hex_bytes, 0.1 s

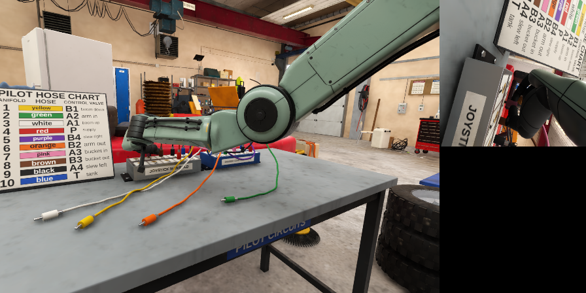R -256 173 810, 28 42 86, -94 -7 33, 2, tips 21 40 127, 25 67 130, 8 55 76, -13 52 67. Camera 1100, 1 18 98, 100 -4 0

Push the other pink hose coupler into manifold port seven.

81A7FB8107E87F8833FFF800800800800800800800800800800800800
